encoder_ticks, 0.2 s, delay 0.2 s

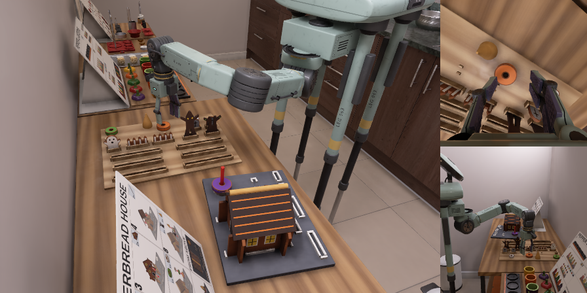R joints -21 104 84 110 74 91 -10, 596 -267 53, -1 0 -100, -98 -17 1, 63. Torso joints 575. Base. Camera 1081 579 618, -53 -61 -59, -77 64 3
1807,3235,3002,3302,2891,3078,1935,63,575,0,0,2048

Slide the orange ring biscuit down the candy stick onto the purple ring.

1810,3232,3004,3288,2900,3082,1980,63,575,0,0,2048
